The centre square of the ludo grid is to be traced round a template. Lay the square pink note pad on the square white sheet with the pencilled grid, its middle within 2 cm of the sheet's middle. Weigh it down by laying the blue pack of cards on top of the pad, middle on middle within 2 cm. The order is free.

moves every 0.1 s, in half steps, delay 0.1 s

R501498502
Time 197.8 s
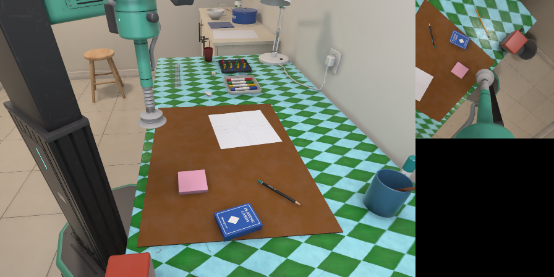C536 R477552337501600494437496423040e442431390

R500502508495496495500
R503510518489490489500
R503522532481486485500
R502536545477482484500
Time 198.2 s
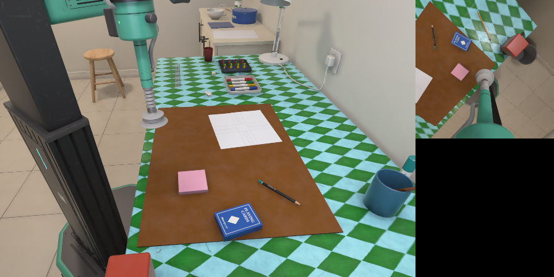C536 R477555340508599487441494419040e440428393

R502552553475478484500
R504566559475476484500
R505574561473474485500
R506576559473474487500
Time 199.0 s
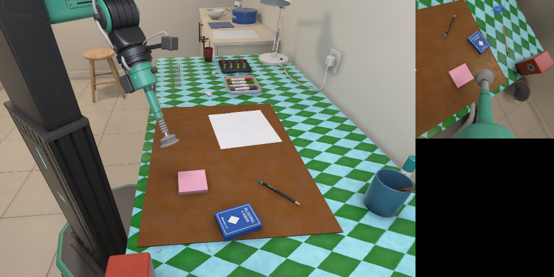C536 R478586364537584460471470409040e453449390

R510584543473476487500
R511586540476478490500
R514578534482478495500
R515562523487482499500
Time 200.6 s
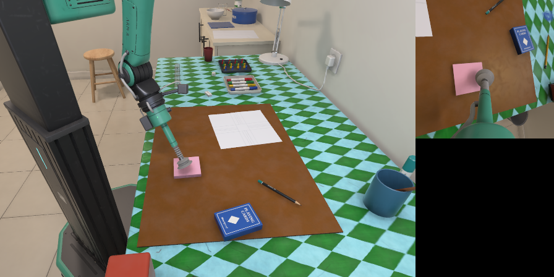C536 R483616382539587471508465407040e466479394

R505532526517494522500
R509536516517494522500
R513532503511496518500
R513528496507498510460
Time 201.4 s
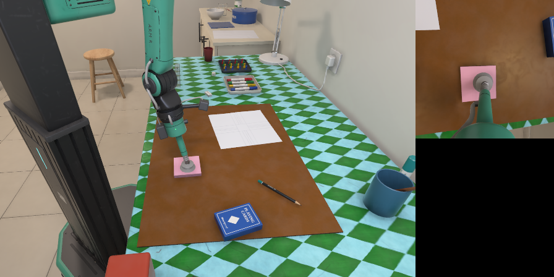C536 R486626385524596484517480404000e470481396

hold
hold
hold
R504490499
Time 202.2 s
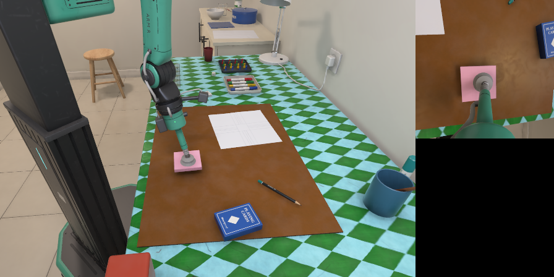C536 R487618387530594482518476405000e470474398

R548430553484478473500
R558444567487474475500
R565458575489472474500
R570474580490470472500
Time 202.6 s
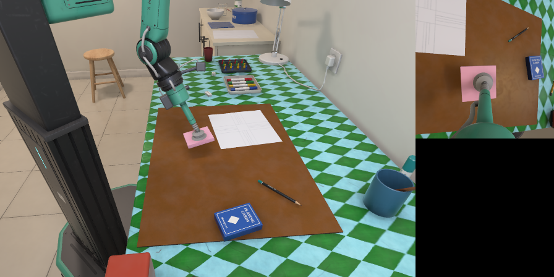C536 R499605401549585480529463412000e474468411

R571486584490470472500
R571496584492470473500
R571504584495472474500
R570516580498474478500
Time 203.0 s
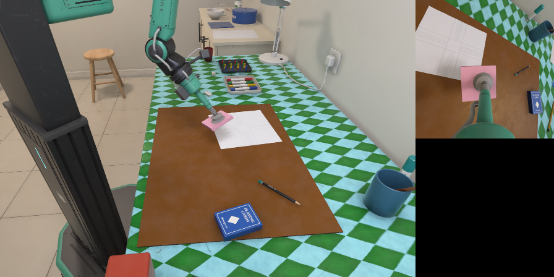C536 R513603419566574488540452422000e478474426

R564522573500478485500
R552526560500482492500
R540528545499488496500
R527524528500492500500
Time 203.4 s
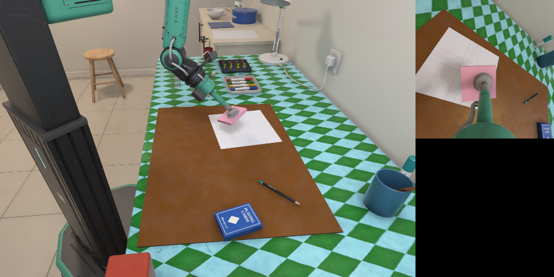C536 R524608433571570497547449428000e480481434

R517516516501496502500
R508506506501498502500
R502502501
R502500499501500496500
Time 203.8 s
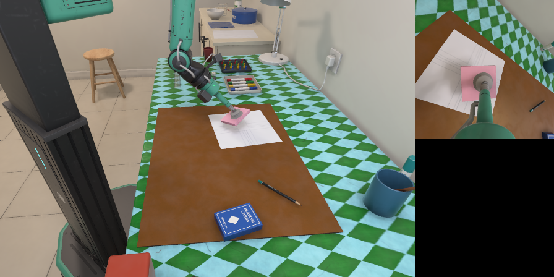C536 R526610435569572499550451429000e481482435

R502502499
hold
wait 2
R504502501
R506504500
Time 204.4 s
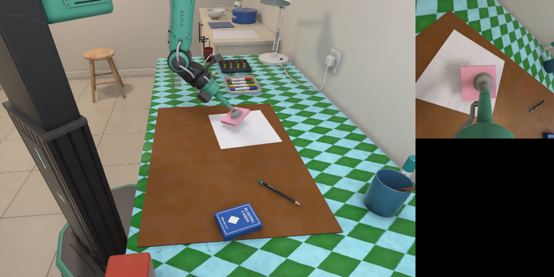C536 R526610435570571499549450428000e481482435

hold
hold
hold
R512508507500498506500
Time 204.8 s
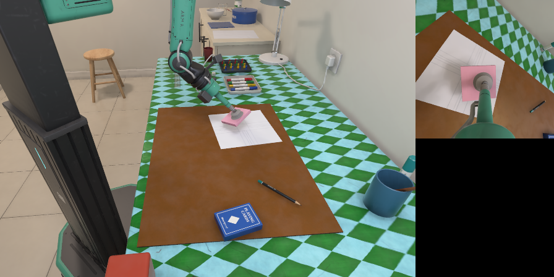C536 R526610435570571499549450428000e481483435

R522516512500496516500
R527522515500496523500
R525528516499496527500
R523532514500496529500
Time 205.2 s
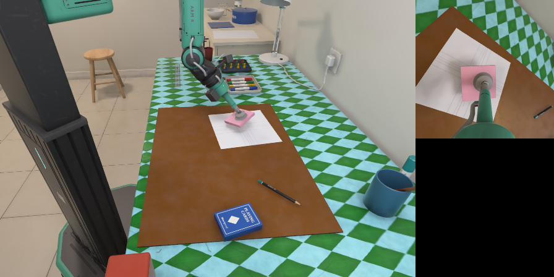C536 R531615438557582501559460430000e482480437

R520534513500498529500
R515536508499498527500
R510536506499498525500
R505530503499500519500
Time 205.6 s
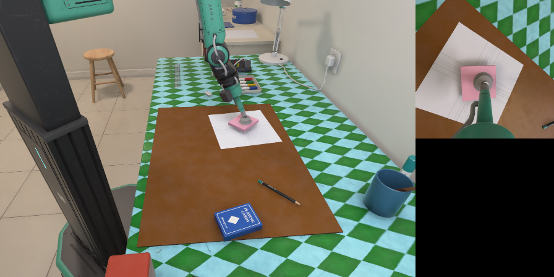C536 R534622440537593501568474431000e485484438

R502520501501500510500
R502512499
R502506499501500502530
R502504501
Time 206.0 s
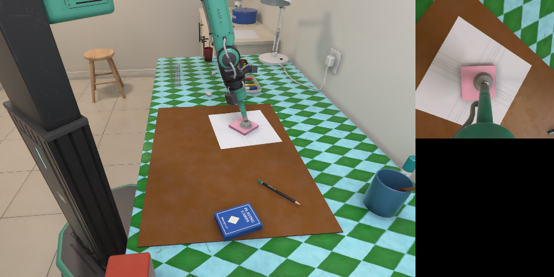C536 R534625440530595501569479431000e485486438

hold
hold
R498502499
R496502499499500498500
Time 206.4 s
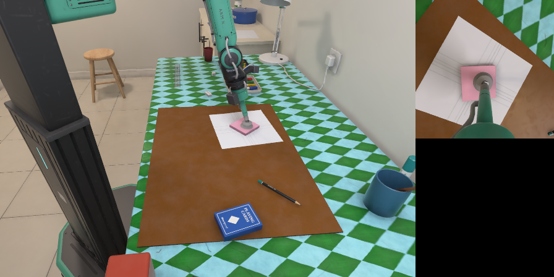C536 R535625440530595501569479431040e485486438

R496502499
hold
hold
R491492498
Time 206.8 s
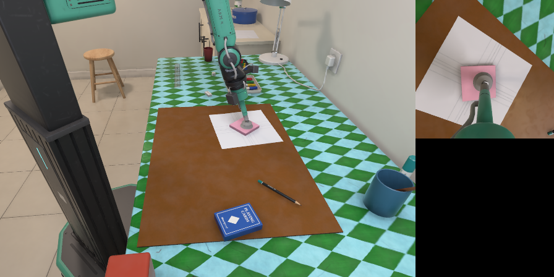C536 R535625440531595501569478431040e485486438

R484480496499500498500
R478462488501502489500
R473448477501506481500
R467438457501512473500
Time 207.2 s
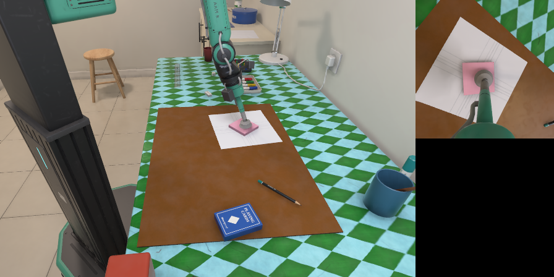C536 R531618438538593501566474430040e483478437

R462438438499516467500
R464446423497518466500
R468456416495522468500
R470466409496524470500
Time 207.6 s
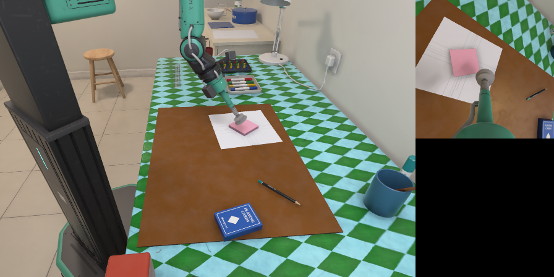C536 R523606422558581493548459422040e479471427

R474472408494524471500
R475478405494526477500
R477484405494526487500
R481488402496526493500
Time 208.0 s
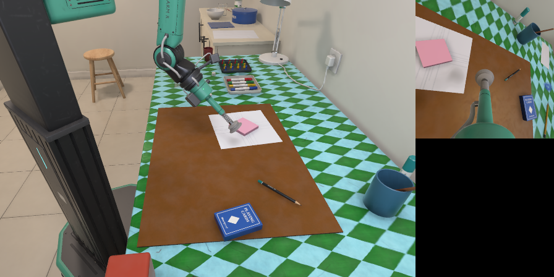C536 R518601401568570478525450417040e475474414

R483492401497526497500
R483496401499524498500
R483502403499524498500
R485506400498524499500e487512447
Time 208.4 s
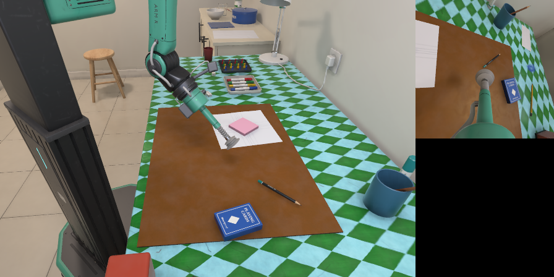C536 R514600379564568466508449414040e470474402

R489510401498522499500
R492518405498520499500
R493524408498518499500
R498526426498514499500
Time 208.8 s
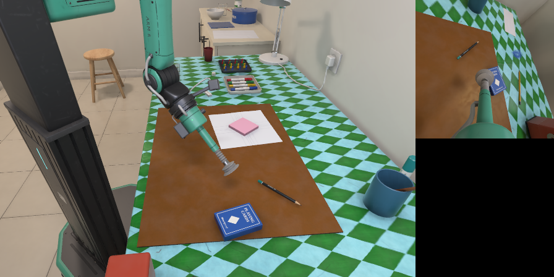C536 R512604358559567455495448415040e467479392

R501526446498510501500
R503522468501506502500
R502514485503504503500
R501506496503502503500
